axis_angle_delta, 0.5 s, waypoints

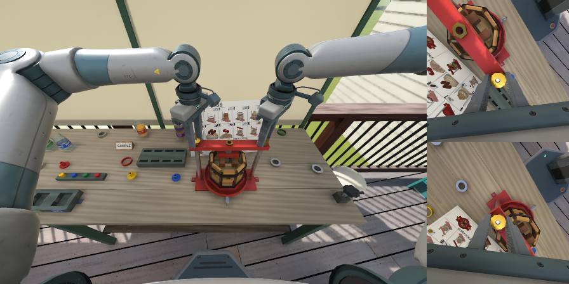R 499 -194 290, 0 0 -100, -71 71 0, 33. L 503 56 289, 0 0 -100, -87 49 0, 35. Base. Head -1 46. Camera 137 -3 664, 69 -1 -72, -2 -100 0

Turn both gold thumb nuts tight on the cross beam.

right position: -0.1 0.0 0.0; rotation: 0.00 0.00 -1.00 66.0; gripper: 2.5
left position: -0.1 -0.1 0.0; rotation: 0.00 0.00 -1.00 73.8; gripper: 2.5
base: 0.0 0.0 0.0
